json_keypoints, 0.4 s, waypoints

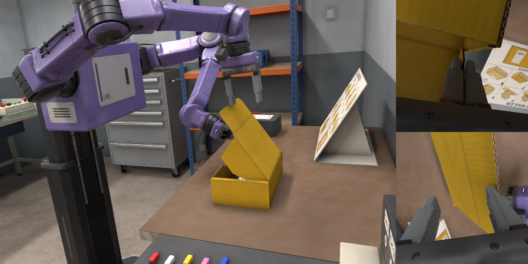R 559 -7 271, 9 0 -100, -100 3 -9, 66. L 535 103 110, 90 6 -42, -9 100 -5, 6. Base. Camera 799 -882 443, -39 88 -27, 92 38 -9
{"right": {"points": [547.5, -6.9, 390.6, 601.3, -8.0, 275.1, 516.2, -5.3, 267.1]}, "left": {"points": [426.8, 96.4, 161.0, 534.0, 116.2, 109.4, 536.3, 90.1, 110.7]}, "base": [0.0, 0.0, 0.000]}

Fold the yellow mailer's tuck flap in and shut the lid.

{"right": {"points": [530.4, -3.9, 360.7, 583.4, -3.1, 244.9, 498.1, -4.6, 237.5]}, "left": {"points": [427.4, 96.0, 160.5, 534.9, 113.1, 109.0, 536.7, 93.2, 110.0]}, "base": [-0.1, 0.0, 0.000]}
